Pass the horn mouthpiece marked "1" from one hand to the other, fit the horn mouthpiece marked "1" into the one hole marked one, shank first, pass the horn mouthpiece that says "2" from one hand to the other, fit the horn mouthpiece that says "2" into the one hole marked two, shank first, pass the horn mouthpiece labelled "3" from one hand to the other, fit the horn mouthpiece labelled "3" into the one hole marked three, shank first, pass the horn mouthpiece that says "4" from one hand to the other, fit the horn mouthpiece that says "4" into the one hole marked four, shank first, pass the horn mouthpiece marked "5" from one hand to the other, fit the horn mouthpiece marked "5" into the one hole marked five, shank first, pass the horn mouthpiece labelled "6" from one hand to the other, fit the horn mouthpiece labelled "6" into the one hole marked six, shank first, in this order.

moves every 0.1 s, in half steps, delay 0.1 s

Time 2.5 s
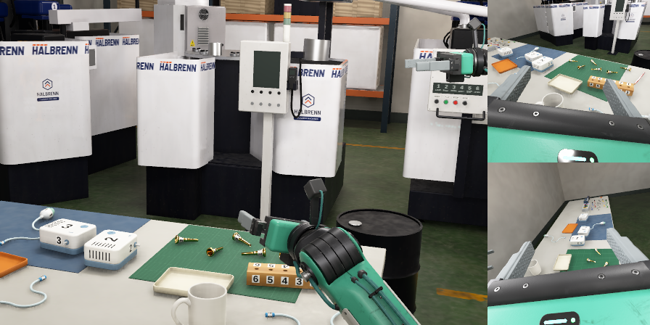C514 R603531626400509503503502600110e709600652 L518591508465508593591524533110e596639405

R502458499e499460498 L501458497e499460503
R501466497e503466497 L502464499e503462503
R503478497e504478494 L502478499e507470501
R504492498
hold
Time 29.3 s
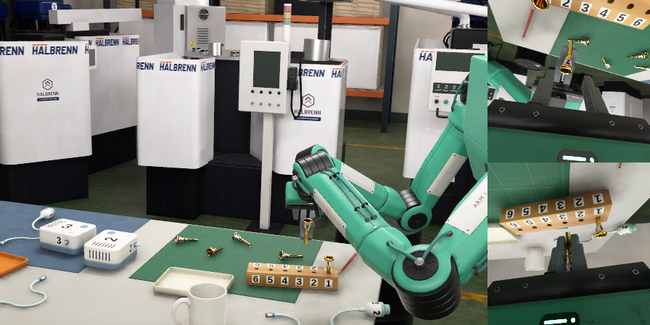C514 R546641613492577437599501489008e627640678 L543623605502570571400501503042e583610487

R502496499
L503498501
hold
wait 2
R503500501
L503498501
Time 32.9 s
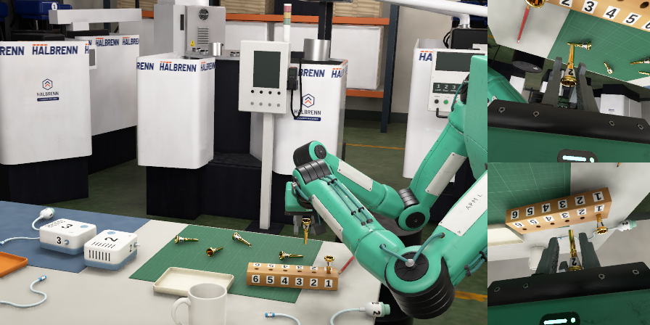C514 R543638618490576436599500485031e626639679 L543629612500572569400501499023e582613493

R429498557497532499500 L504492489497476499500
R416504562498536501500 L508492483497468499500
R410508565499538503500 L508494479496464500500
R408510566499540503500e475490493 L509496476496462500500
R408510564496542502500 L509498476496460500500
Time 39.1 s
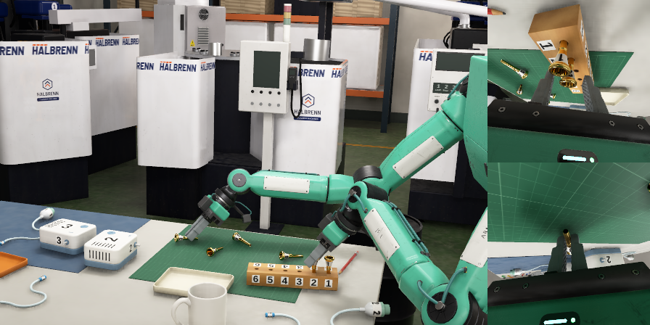C514 R467663666435572476534500406008e595621672 L546648599448581527452499412042e602632499

R504460498501496502500 L506488498
R504450498499492503500e492492501 L505480496
R511444491498488501500 L498470496507496497500
R520444481500486500500 L490466498517490493500e494494496
R532456469501486502500 L482470499526486489500
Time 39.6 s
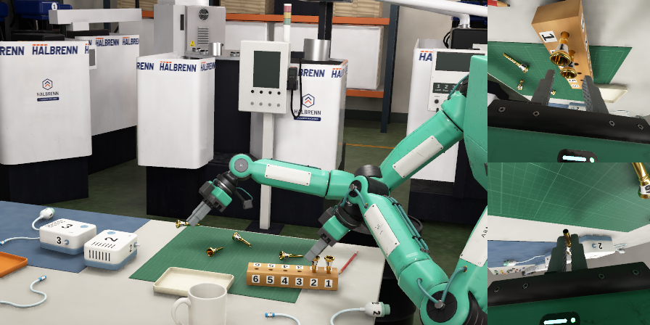C514 R469651665436572472540500408008e596620672 L546644598449581529454503411042e602631499

R544470459499486503500 L476476500530484485500
R549480453498486501500 L474482500531484482500
R548484451500486500500 L473484503531486480500
R550488450500486500500 L473486503530486478500
R550488450498486501500 L473486503529486477500
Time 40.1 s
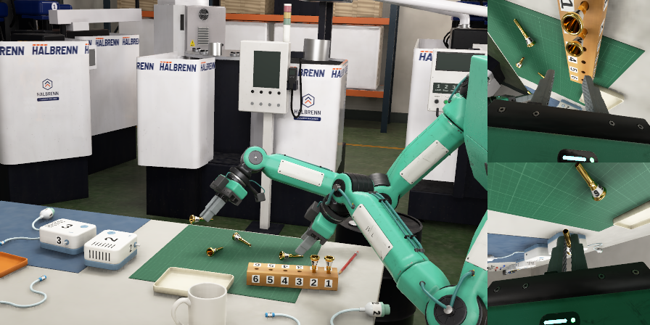C514 R480644654440571464551500414008e602626672 L539639598457579544470534411042e603632499

R551488452498486501500 L473486503526486476500
R551488452500486500500 L473486503524486474500
R551490452501486502500 L472486501523486473500
R551490452499486503500 L472488501522486471500
R551490452498486501500 L474488500521488469500
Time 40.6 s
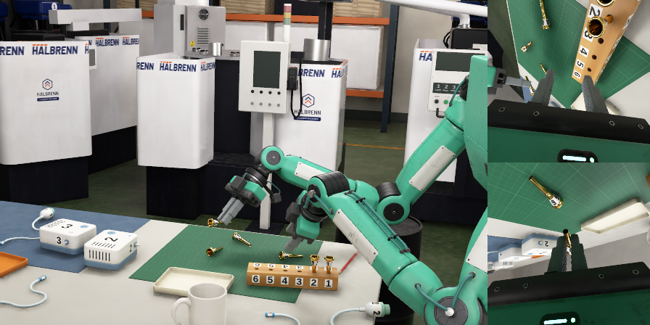C514 R494642639444570456562501422008e612634670 L531635599470575559495560420042e603633503

R551488452500484500500 L475488502519488468500
R551490452500484500500 L475488502516488467500
R550488454498486501500e520514485 L475488502515488465500
R551490452498486501500 L475488502514490466500
R551488452498486501500 L474488500511490465500
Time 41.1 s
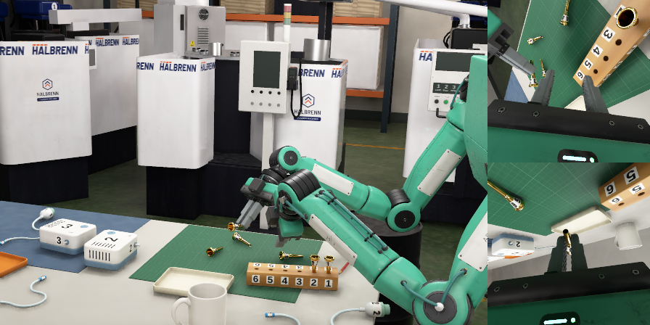C514 R506639628450570449571500430008e617637669 L524633600485572568521569431042e599632509

R548490455500488500500 L474488500510490463500
R544490459500488500500 L474490500508490462500
R537492464500488500500 L475490502504492463500
R533492471498490501500 L475488502502492464500
R527492477498494501500 L476490504501492462500
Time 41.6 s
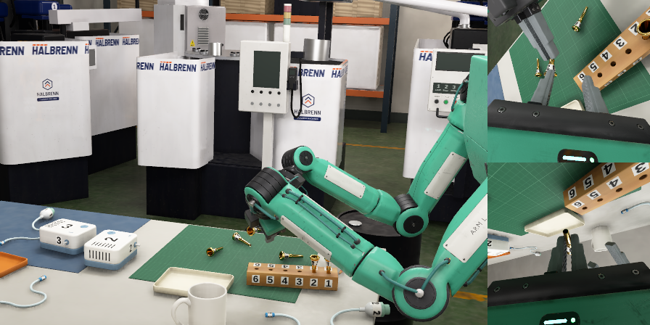C514 R517637617455570444579500438008e622640667 L517630600504569572550561438042e591628516

R521494482500496500500 L478494505500492465500
R514496487500496500500 L486500508499494477500
R509498492 L495506513500498489500
L501506508500500496500
hold
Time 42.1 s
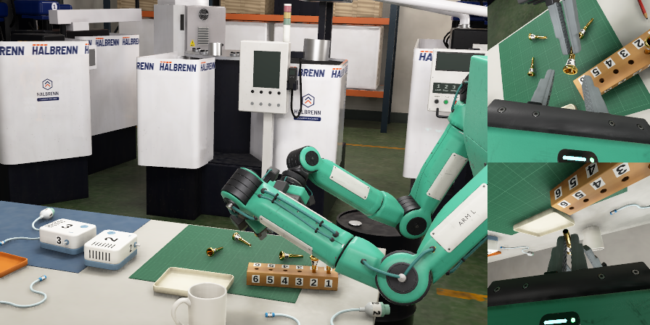C514 R521637613457569442581500441008e624641666 L513630602516567573565549441042e584623522

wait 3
R503498501 L503498501
hold
R503498501
hold
hold
L506502504
L511508510499500503500
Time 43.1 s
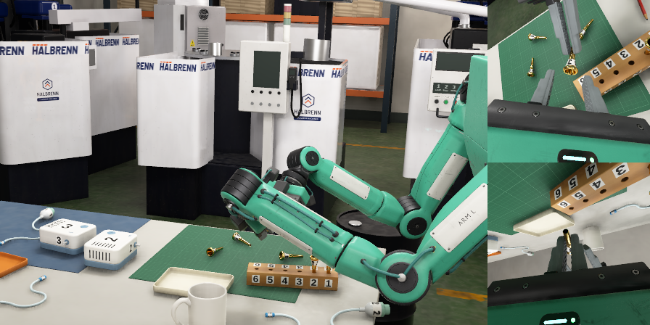C514 R521637613457569442581500441008e624641666 L513631602516567573565548441042e584624523

L512516517
L511518519
L507514517
L505508511
hold
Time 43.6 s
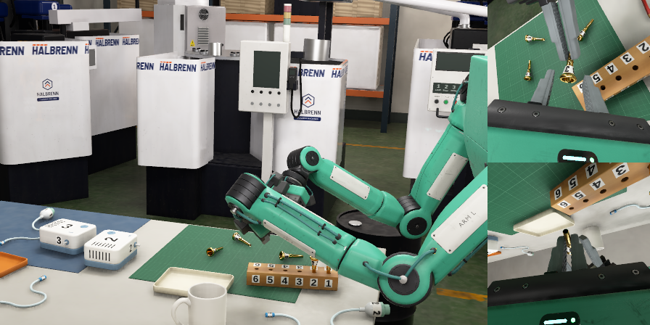C514 R521637614457569442581500441008e624641666 L515635607515567573564549441042e585625525

hold
L502498499500500500460
L502498499500500500460
L502498499501500502466
hold
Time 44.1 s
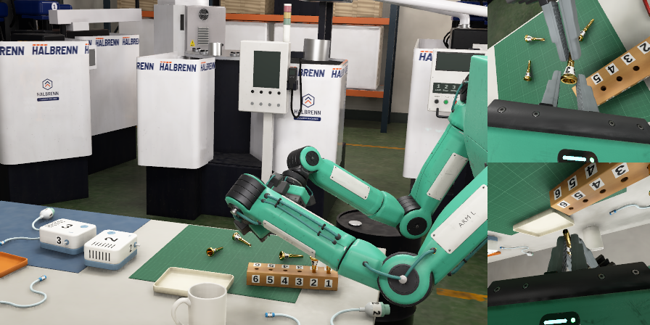C514 R521637613457569442581500441008e624641666 L515635607515567573564549441023e585625525

hold
hold
R501498502500500500522
hold
hold
hold
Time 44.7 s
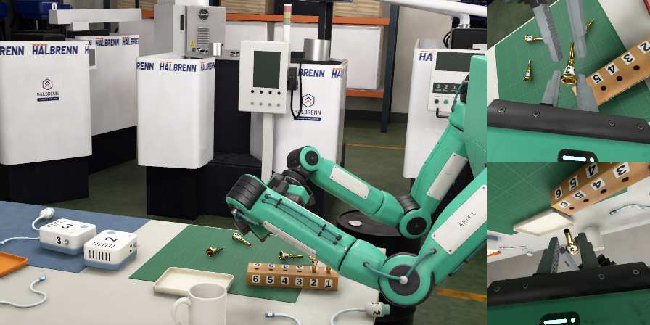C514 R521637614457569442581500441030e624641666 L515635607515567573564549441023e586626525

hold
R504496500
R506492504 L503494501501500502500
R508488509 L503490501501502506500
R513488514 L500484500499504513500
R516490517500504500500 L497474499501506523500
R520496522502508499500 L500464500501506532500
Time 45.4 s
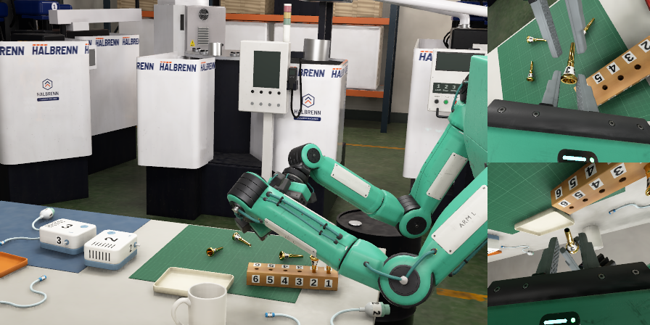C514 R522635615457569442581500441030e624641667 L514633607513568572561552440023e586625524

R522504525502512499500e522510501 L502460499500508535500
R522510525504514498500e528512499 L504458498499508538500
R522512525503516497500 L509460496497508538500
R523512527503516497500 L519466494494510537500
R524516526503516497500 L528474494492510536500
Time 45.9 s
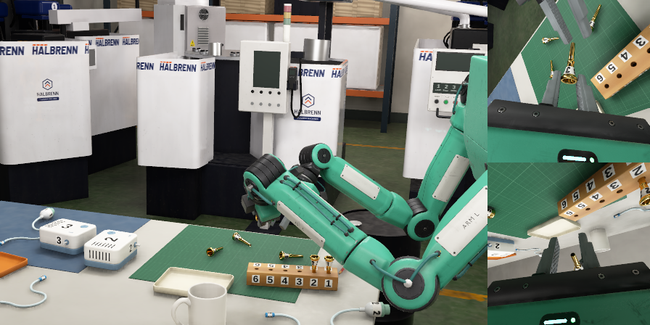C514 R528637623452572449573500431030e633644669 L515623606493570571534569436023e587626518

R524516525503516497500 L532480493490510537500
R524516525503516497500 L535486491487510536500
R524518525503516497500 L536490489486510534500
R522518525501516497500 L539494490486512534500
R522518525502516499500 L539498490482512534500
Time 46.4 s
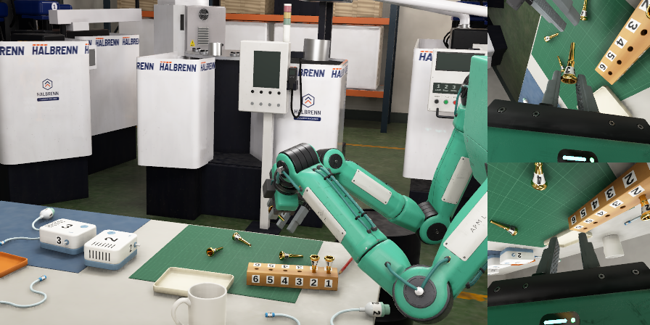C514 R534642629447574459562500421030e642646669 L524619604476572565504567426023e592628509

R524518525503516497500 L539502490479512533500
R522516525503516497500 L537504490479512531500
R522518525503516497500 L537508490478512529500
R522520525503516497500e532506488 L535514489477512527500
R524520525503516497500 L533520490474514526500
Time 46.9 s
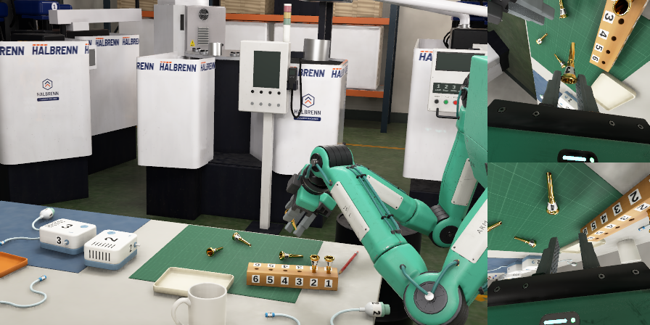C514 R539647636444576468550500413030e651648668 L533621601461575554478549416023e594627502

R523520523501516497500 L528526490472514525500
R520520522501516497500 L522532491471512523500
R515522520500514496500 L515536494470514522500
R512520517501512497500 L507538497469514520500
R507518512501510497500 L502538495470514517500
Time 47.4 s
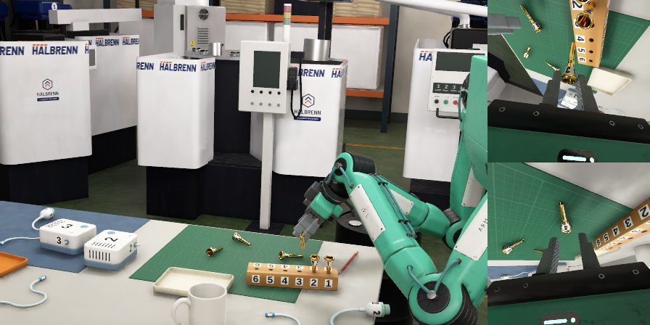C514 R544652641443578476538500408030e658649666 L538628599451577541461522411023e595626498

R502516504 L502538495475512513500
R498514501 L501532497484508509500
R499510498 L502522499493502503500
R500504500 L502510499
L503502501500500500500
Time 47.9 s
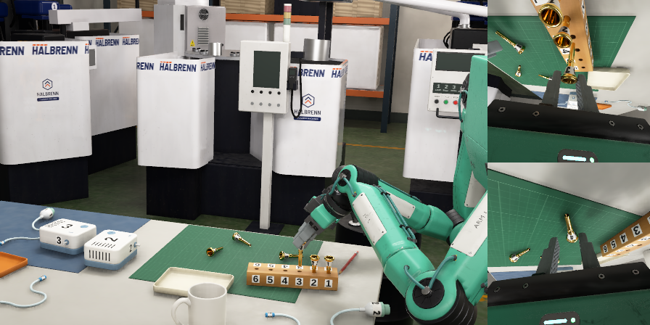C514 R544656643443579479534500406030e660649665 L538637598446578530452501412023e594625498

hold
hold
R502500499 L502500499
R499502498 L503502501498500501500
R498506496 L503506501
R498506496 L502508504499498503500e498498501
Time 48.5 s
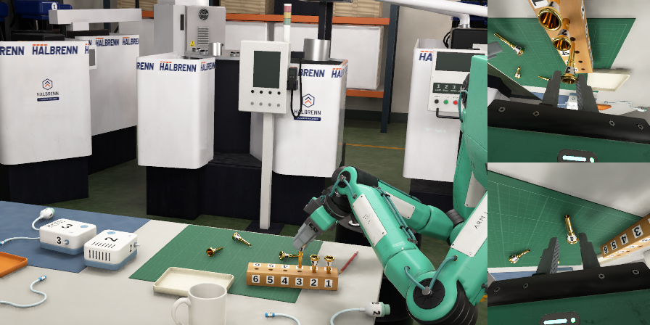C514 R544657643443579479534500406030e660649665 L538638598446578530452500412023e594626498

R498508496 L501510502e497500499
R498508496 L503508501e500502500
R497506497 L502508499
R497506497 L502508499
R499508498 L502510499
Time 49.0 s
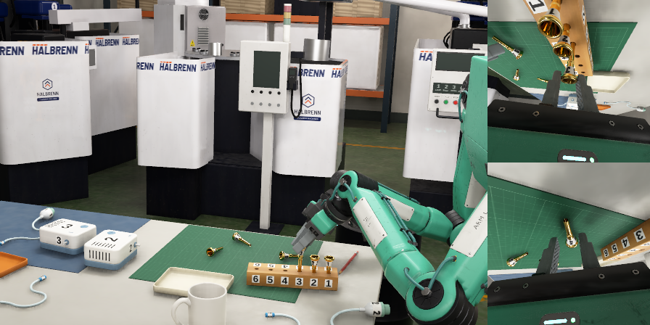C514 R542659642443579479534500406030e659649664 L538641599445578529453499412023e595626498

R499508498 L503510501
R497506499 L503510501
R497506497 L503508501
R497508497 L502508499
R499508498 L502510499
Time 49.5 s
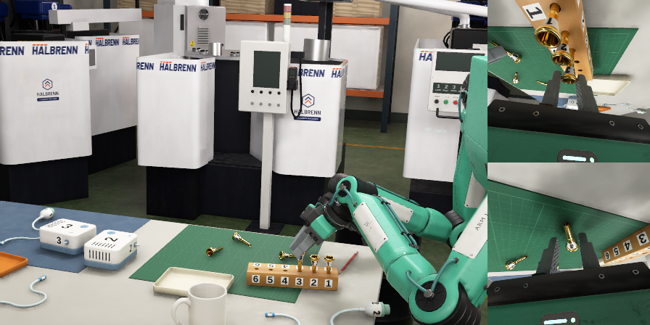C514 R542661641443579479534500406030e659649664 L538644599445578529453499412023e596627498

R499506498 L502510499
R499506498 L502508499
R497506499 L502508499
R498504501
hold
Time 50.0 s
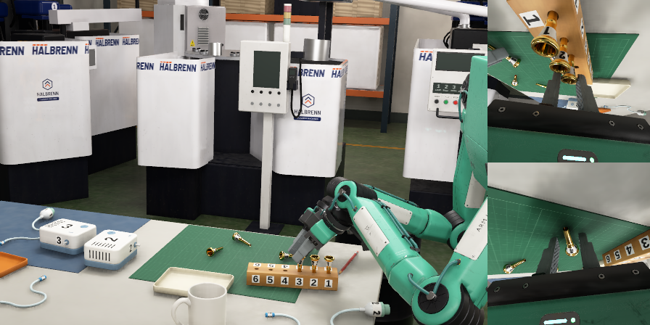C514 R541664641443579479534500406030e659649664 L538647599445578529453500412023e597628497

hold
R502498499501502502470
hold
R502498499500500500500
hold
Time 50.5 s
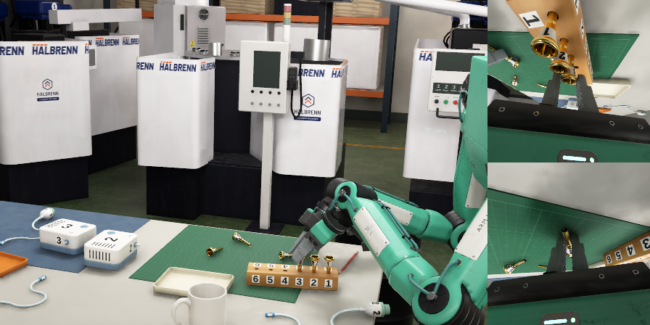C514 R541664641442579480533500406009e659649663 L538647599445578529453500412023e597628497

hold
R502500499
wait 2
R502498499 L502502499498500501519
hold
R502494499
R502492499
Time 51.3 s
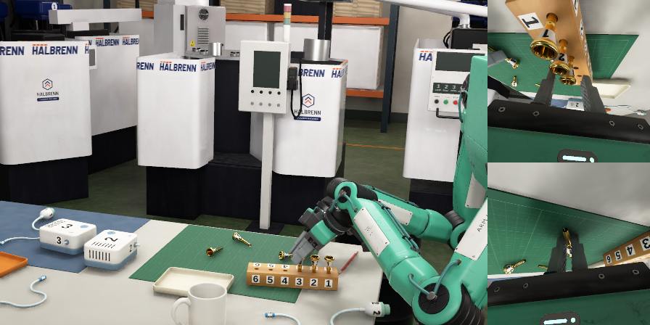C514 R541664641442579479533500406008e659649664 L538647599444578529453499412042e597628497

R500488500
R503486501 L503496501
R503484501 L504492500
R502480499 L506486499502500499500
R500476496501498502500 L506476498503500497500
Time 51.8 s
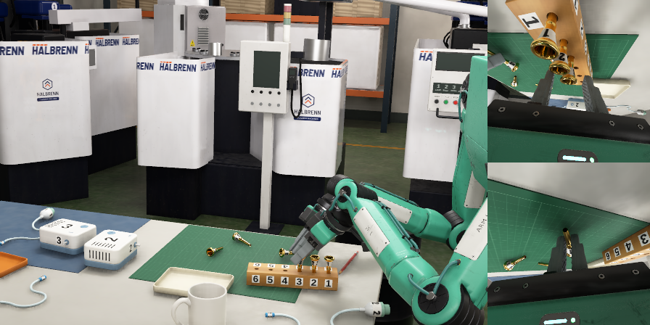C514 R541662641442579479533500406008e659649664 L538647599444578529453499412042e597628498

R500476489501494502500 L506468498507498495500
R501476487499492503500 L501470502516494491500
R501476487497490503500 L498476505526490484500
R500476485497488503500 L495482509529490481500
R500476485499488503500 L495482509529490477500
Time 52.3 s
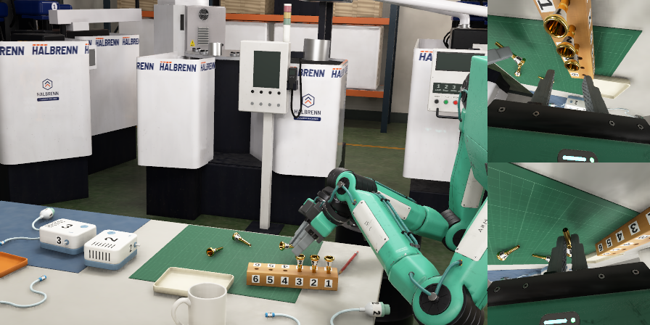C514 R540656638442578476538500408008e656649665 L539640599449578536457513411042e597628497

R499478483500490504500 L493482509528490475500
R501478482498490505500 L493482509528488473500
R501478482497488503500 L493484509525488472500
R501478482499488503500e484498498 L491484510524490470500e496500511
R500478480499488503500 L491486510521490469500
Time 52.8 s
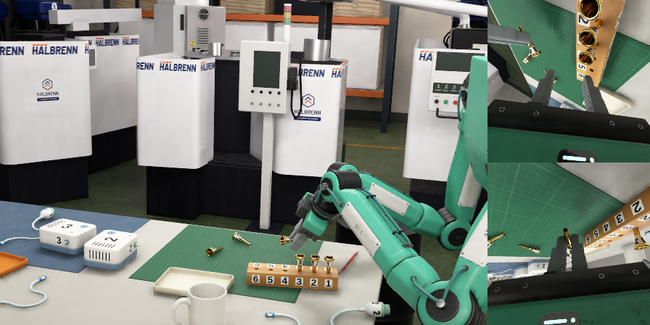C514 R540650634442576469548500412008e653649667 L536636601463578551473544414042e599630499

R500478480497490503500 L491486508519490468500
R501478482497490503500 L493486509516490467500
R501480482497488503500 L493484509515490465500
R500480480497488503500 L492484508513490464500
R498480481497490503500 L492486508508490464500
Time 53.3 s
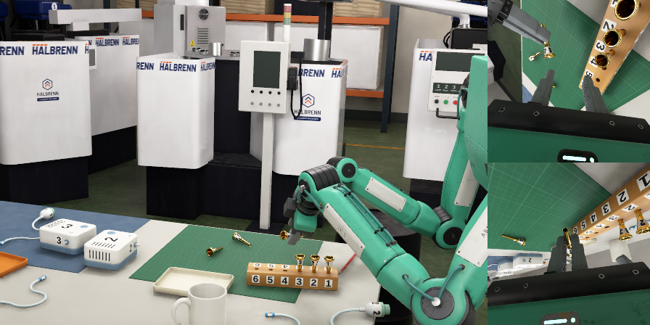C514 R539644629444573461558500418008e649648667 L534632604483576563500564423042e596630505

R500478480497490503500 L492486508506492463500
R500480480499488503500 L492488508506492463500
R501482482499490503500 L492486508503490462500
R502482484497492503500 L492488508499490461500
R503484486497492503500 L493488509497492462500
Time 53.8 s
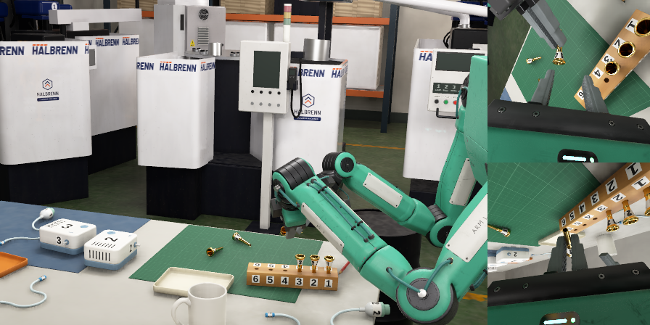C514 R539640624446571455564500423008e646647668 L531630606502575566526563427042e591628511

R502486488499492503500 L495490509496492465500
R501488491498494501500 L495490509495494469500
R501490493498496501500 L497496508494496476500
R502494495 L500502511496498486500
R502496495 L504508509
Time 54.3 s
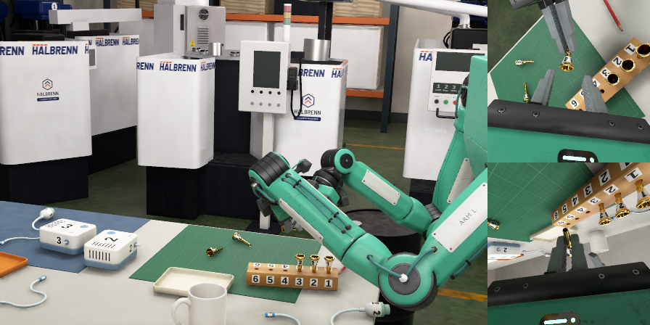C514 R539637621448570451569500427008e643647668 L529628609522574564549548427042e584624520

L505504507500498500500
R502496499
L502498499500500500500
L502500499
L503500501
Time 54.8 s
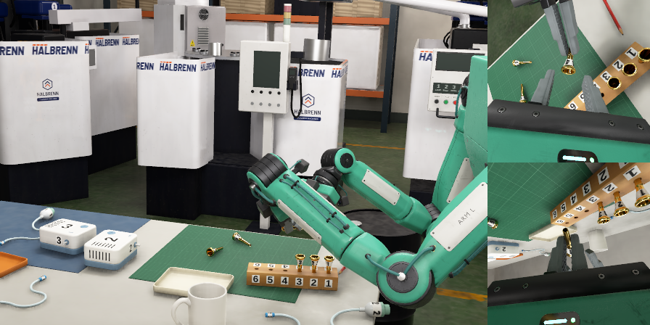C514 R539637621448570451569500427008e643647668 L530629610522574564550547428042e584624520

L505504507
L507512512
L510520518501502502500
L511522519
R502498499500498500500 L509518516
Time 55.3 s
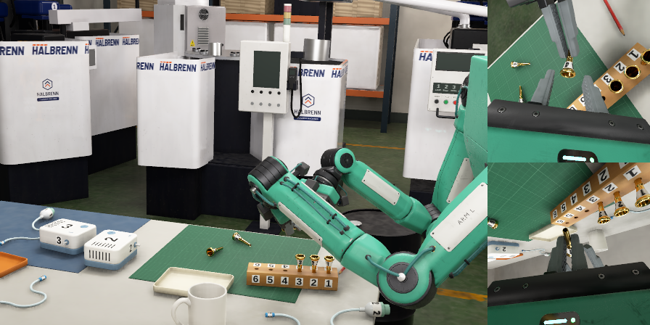C514 R539637621448570451569500427008e643647668 L531632613522574564549548427042e586625522

L506510508
L503504503
L503500501
hold
L502498499500500500460
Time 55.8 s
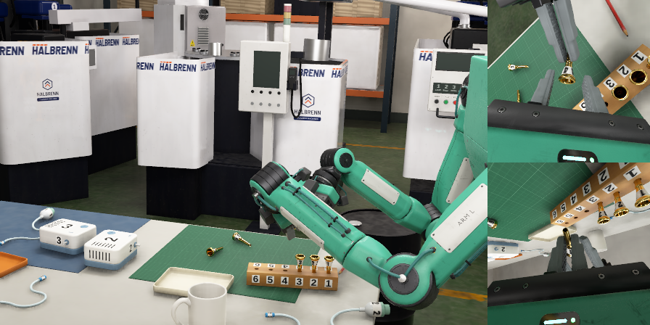C514 R538637620448570450569500428008e643647668 L532635615522574564549548427042e586626523

L502498499500500500460
L502498499500500500463
R501498502
hold
hold
R501498502500502500522
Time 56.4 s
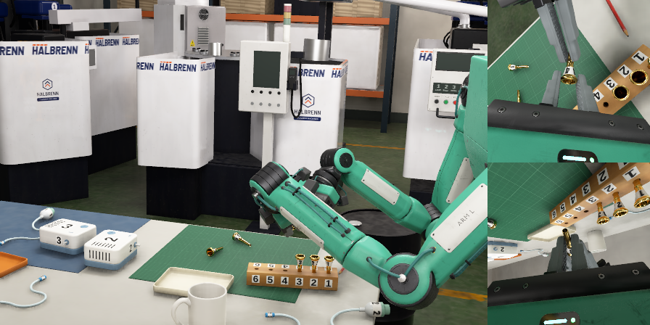C514 R539637620449570450570500428008e643647668 L531635615522574564549548427023e586626523

hold
hold
hold
R504496500
R509490505
R508486514500504500500 L502496499501500502500
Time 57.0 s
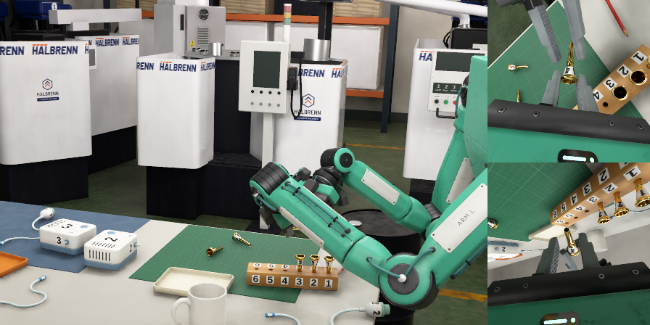C514 R539637621448570450569500428030e643647668 L532635615522574564549548427023e586626523

R502486525500510500500 L502496499502500506500
R492492532502518499500 L500498496504502514500
R483500536502528499500e503502481 L501498491504506524500
R476506536502534499500e503504471 L502498488505508531500
R474508535502538499500 L502496488504508535500
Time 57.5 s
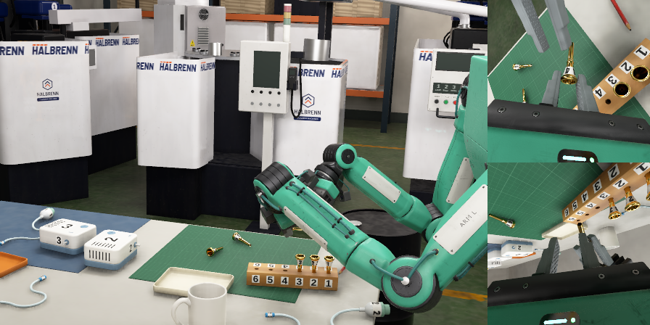C514 R537635628443570458559500420030e644647668 L531634614516574565543554427023e588627521

R470510537501540497500 L499496487503508538500
R470510537499540498500 L497496488501508539500
R471510539501540497500 L499496487500508539500
R473512538501540497500 L499496487497508538500
R472512536502540499500 L501496487494508537500
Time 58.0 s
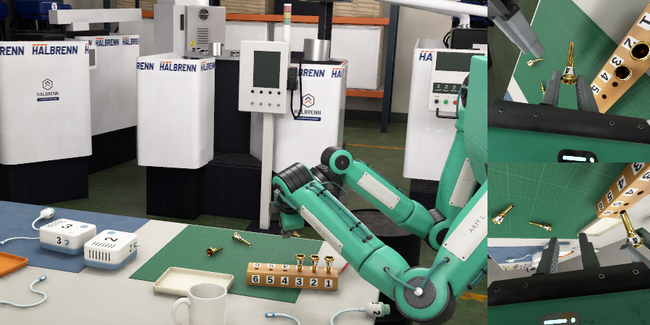C514 R529638637433572481528500404030e643648659 L531634611495575566516565426023e592629513

R472512536502540499500 L501496487490510537500
R472510536499540498500 L501496487487510536500
R473510538499540498500 L498496486485510535500
R475512537499540498500 L500498485482510534500
R474514535499540498500 L500498485482510534500
